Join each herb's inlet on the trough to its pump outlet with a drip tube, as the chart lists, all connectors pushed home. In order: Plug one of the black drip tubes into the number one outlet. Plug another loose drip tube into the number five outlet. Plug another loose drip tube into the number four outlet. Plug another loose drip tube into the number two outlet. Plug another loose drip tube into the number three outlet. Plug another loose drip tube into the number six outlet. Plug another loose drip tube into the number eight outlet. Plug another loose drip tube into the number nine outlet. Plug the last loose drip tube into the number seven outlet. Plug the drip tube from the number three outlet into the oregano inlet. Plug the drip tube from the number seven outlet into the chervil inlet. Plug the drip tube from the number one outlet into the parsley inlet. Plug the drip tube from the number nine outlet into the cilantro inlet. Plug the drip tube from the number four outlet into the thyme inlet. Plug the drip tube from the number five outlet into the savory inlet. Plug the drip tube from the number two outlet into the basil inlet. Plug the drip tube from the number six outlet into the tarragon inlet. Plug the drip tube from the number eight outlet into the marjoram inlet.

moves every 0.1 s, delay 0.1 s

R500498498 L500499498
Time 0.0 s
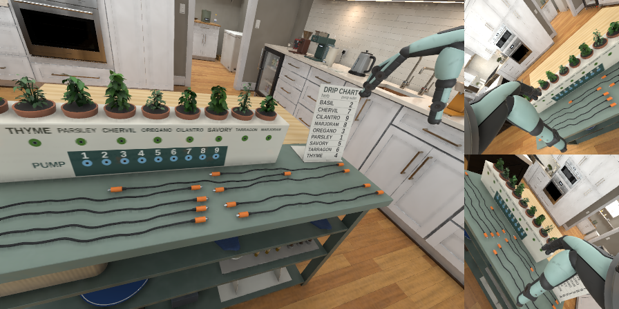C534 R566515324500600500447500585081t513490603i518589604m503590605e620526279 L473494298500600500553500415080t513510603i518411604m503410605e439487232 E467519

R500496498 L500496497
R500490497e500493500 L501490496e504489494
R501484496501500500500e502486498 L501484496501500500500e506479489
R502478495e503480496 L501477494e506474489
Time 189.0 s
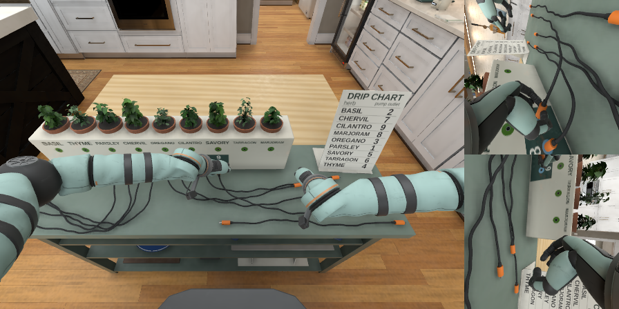C549 R559627333557577529455500589008t515525591i515554592m505537562e612563286 L488642355489587547402497482001t514470589i516450591m506462553e412570301 E500545

L503511506497515497500e535456524
L501509506499509498500
L496502509501504500500
L496497504e527477509
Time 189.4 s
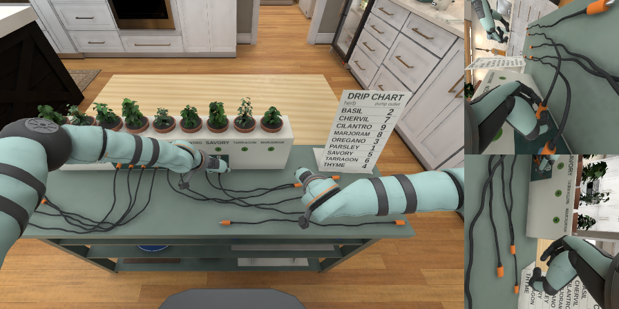C549 R559627332557577529455500589008t515525591i515554592m505537562e612563286 L489646359501589546400500501001t514470590i516450591m506462553e425555308 E500545

Lt503485492i503515491e513489504
Lt502489495i502511494
L500499497t501493497i501508496
hold
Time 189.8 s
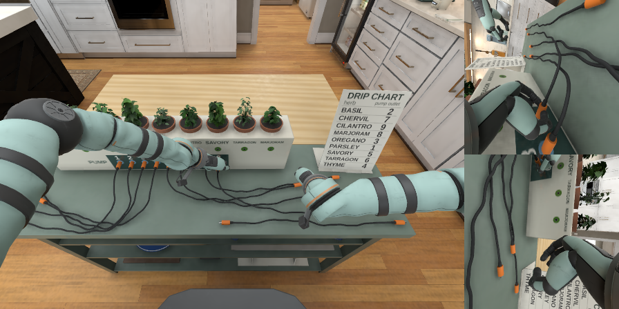C549 R559627332557577529455500589008t515525591i515554592m505537562e612563286 L488646360501588547400500501002t515471590i517450592m506462553e428552309 E500545

hold
L501498499
L501498500
L500498502
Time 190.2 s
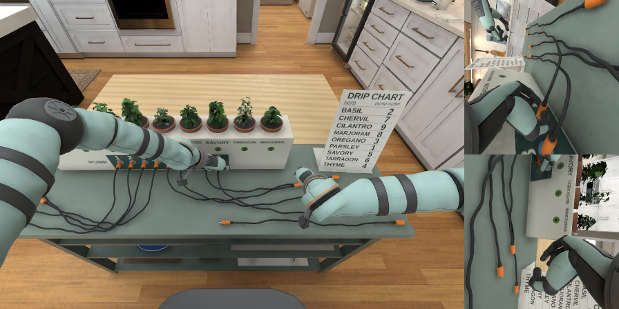C549 R559627332557577529455500589008t515525591i515554592m505537562e612563286 L488646360501589546400500501002t515471590i515450592m506462553e429551309 E500545

L500498502
L500498502
L500498503500501500500
L500499503500504500500t501491496i502509495
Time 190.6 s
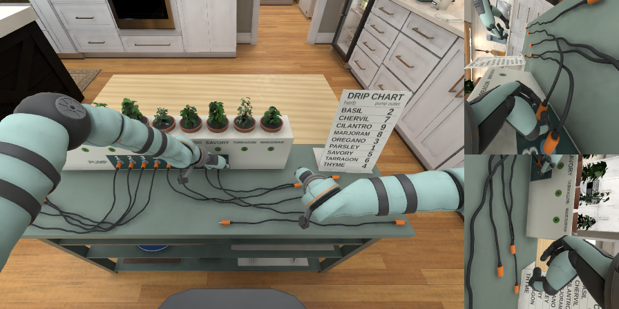C549 R559627332557577529455500589008t515525591i515554592m505537562e612563286 L489646362501589546400500502002t515471590i515450592m506462553e434549310 E500545

L499499502500505500500t501489495i502511494
Lt501488494i503512493
Lt501486493i503514492
Lt501484492i504515491
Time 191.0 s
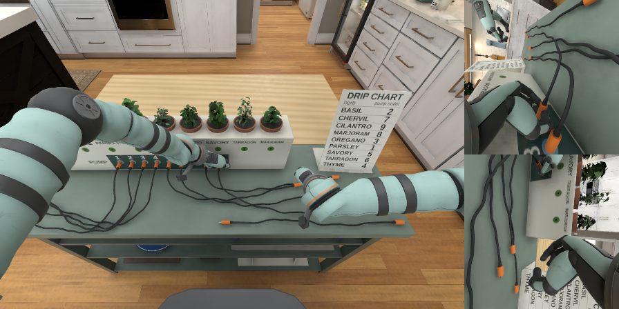C549 R559627333557577529455500589008t515525591i515554592m505537562e612563286 L489646363503589546400500507002t516471590i515450591m506462553e437548311 E500545

Lt501483490i504517489
L499498501
hold
L499497502500501500500
